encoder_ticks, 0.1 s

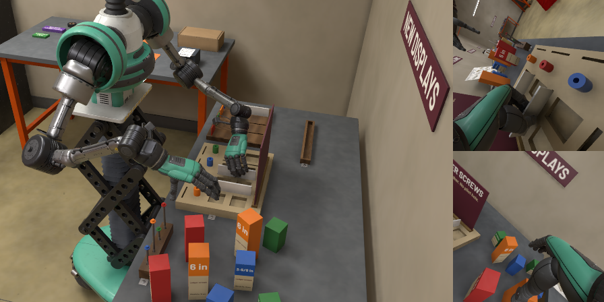R joints -19 39 42 121 66 -70 -18, 396 -442 1052, 24 5 -97, 95 19 24, 96, tips 15 -12 123, 21 106 124, 4 106 125, -13 107 122, -28 104 102. L joints 28 19 -46 85 61 -60 -76, 442 -28 834, 31 -10 -95, 22 97 -3, 4, tips 17 -37 125, 21 -57 127, 4 -54 125, -12 -51 121, -28 -51 110. Torso joints 360. Base. Camera 638 -1320 1804, -15 82 -56, 98 22 5
1828,2494,2524,3420,2805,1254,1842,96,15,-12,123,21,106,124,4,106,125,-13,107,122,-28,104,102,2362,2260,1524,3017,2742,1368,1184,4,17,-37,125,21,-57,127,4,-54,125,-12,-51,121,-28,-51,110,360,0,0,2048

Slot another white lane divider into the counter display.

1828,2494,2524,3420,2804,1254,1842,96,15,-12,123,21,106,124,4,106,125,-13,107,122,-28,104,102,2362,2259,1524,3017,2743,1369,1184,15,16,-29,124,21,-67,126,4,-62,125,-12,-62,121,-28,-61,110,360,0,0,2048
